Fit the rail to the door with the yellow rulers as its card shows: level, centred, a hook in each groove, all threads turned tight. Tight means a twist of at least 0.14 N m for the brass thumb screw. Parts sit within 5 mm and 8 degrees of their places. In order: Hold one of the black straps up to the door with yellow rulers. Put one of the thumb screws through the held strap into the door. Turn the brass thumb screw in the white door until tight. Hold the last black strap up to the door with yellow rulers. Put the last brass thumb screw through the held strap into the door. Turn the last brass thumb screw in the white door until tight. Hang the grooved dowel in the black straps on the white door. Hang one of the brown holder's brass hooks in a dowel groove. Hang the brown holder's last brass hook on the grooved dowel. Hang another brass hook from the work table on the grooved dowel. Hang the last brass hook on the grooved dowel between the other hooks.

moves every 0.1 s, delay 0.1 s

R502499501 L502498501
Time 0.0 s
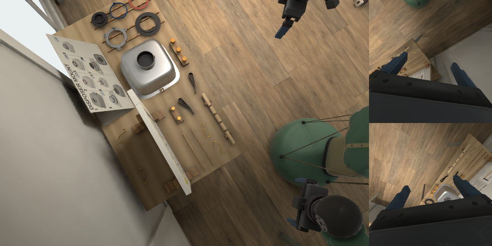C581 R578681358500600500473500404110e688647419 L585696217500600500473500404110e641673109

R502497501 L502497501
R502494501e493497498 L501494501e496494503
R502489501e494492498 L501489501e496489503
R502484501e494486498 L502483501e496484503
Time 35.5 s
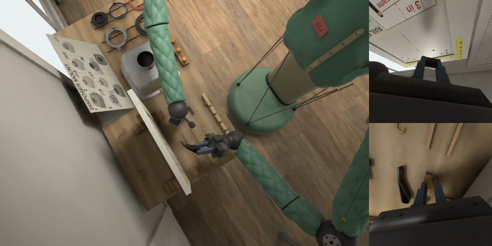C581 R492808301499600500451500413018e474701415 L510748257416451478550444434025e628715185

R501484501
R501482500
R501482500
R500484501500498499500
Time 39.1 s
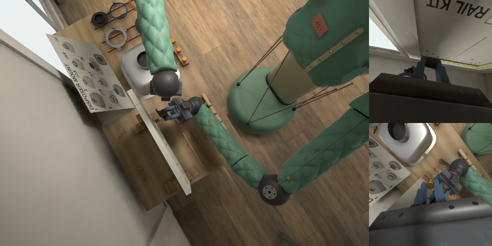C581 R482734315492598517600508502018e473655428 L477745293439429465552497415025e586738222

R499477502502481499500 L490498495
R499477503502481499500
R498478504502481500500e502491502 L500498498
R498480503501482501500
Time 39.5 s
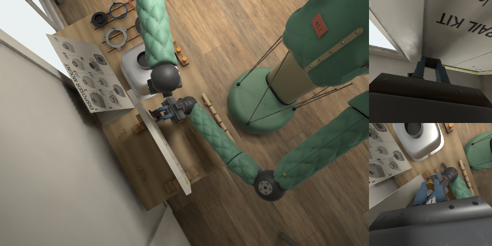C581 R480724316488598517594505533018e475649431 L471745292440429464552500414025e584738225

R499482502501483503500
R500484501501484505500
R501485500501485507500
R502487499501486508500
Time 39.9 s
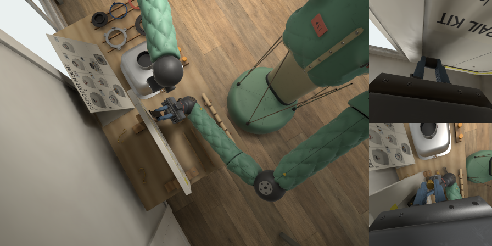C581 R479718317481597515584508553018e475647433 L471745292439429464551500414025e584738225

R503490498501487509500
R502493498500492506500
hold
hold
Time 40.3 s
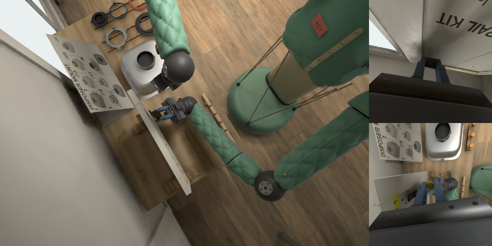C581 R479714317468594511572516567018e476644433 L471745292440429464552500414025e584738224

hold
hold
hold
R503498499 L502498499
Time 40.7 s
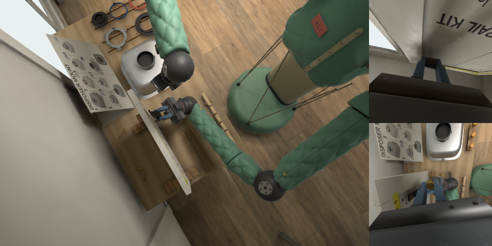C581 R479714317469594511572516567018e476644434 L471745292439429464552500414025e584738225

R503498498 L502498499
L502498499
hold
hold
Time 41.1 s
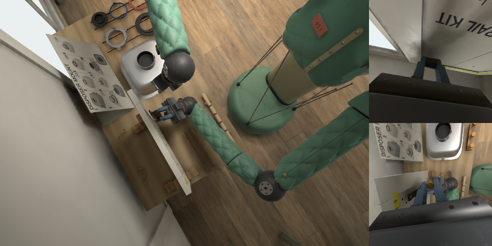C581 R479714316469594511572516567018e476644433 L471745292439429464552500414025e584738224

R503496499500495506500e500497495
R504494497500490512500e500494494
R506494495499489515500e500494493
R506495495498490516500
R506496495498490517500
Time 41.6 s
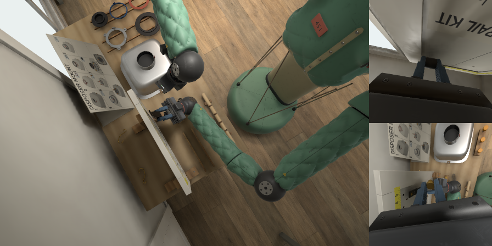C581 R481712315452588505560528575018e477640432 L471745292440429464552500414025e584738224

R505496494498490517500
R506496494498491517500
R506496494498491517500
R507495494498490517500
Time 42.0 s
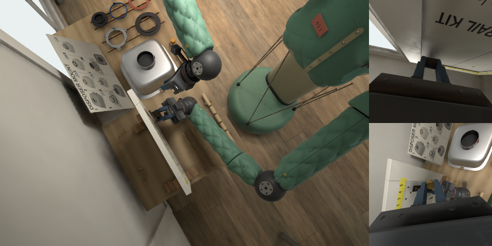C581 R482711313432573494540543581018e477639429 L471745292439429464552500414025e584738224

R507495494497490517500
R508495494497490517500e499499492
R508495494498490517500e499498490
R508494494498490517500e499499491
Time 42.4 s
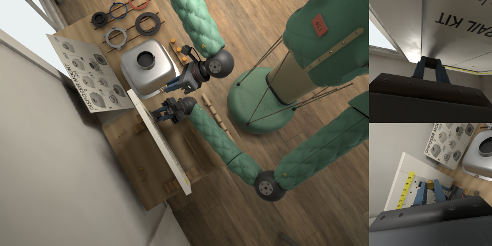C581 R484710311420557482518552583018e477638427 L471745292439429464552500414025e584738224

R508494494498490517500
R508495494498491517500
R509495494498491517500
R509495493498490517500
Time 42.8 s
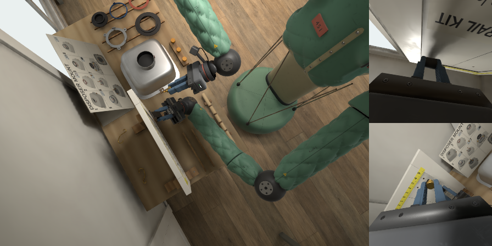C581 R487708308411532467490556582018e476637421 L471745292439429464552500414025e584738224

R509495493498490517500
R505497492498491516500e497512493
R500502489498491515500e494525500
R490511486498493511500e492541507
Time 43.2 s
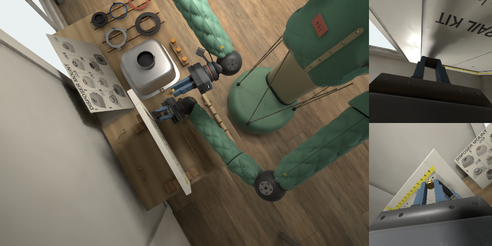C581 R489707305411512455468554578018e476638419 L471745292440429464552500414025e584738224

R481519483499495508500e491550511
R476521483e493545510
R476520484
R482515487
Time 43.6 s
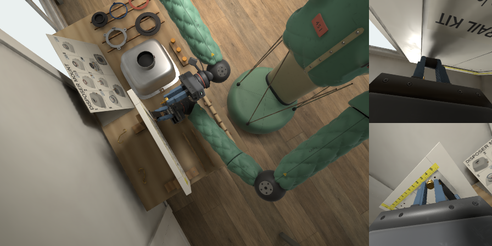C581 R481715298414501449456551574018e472658422 L471745292439429464552499414025e584738224

R489510491503500502500
R496504496519500511500
R500500499536500522500e504461472
R502497499545500527500
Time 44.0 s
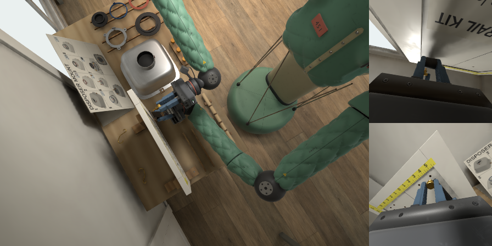C581 R476720295414500449453539579018e472656419 L471745292439429464552500414025e584738224

R502498499546501527500e512445456
R502498499546501527500
R501498500547501527500e522446449
R501498500548501528500e520458456
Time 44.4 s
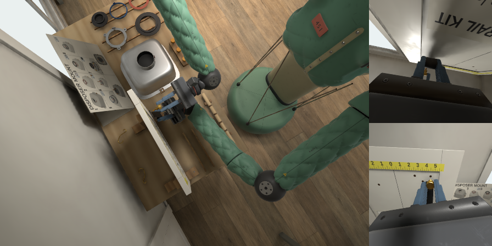C581 R476719295414500449452464580018e477633402 L471745292440429464552500414025e584738224

R502498500548501528500e511481475
R502498500547500528500e502498492
R501500501543500525500e498505499
R501499501528500517500e498505499
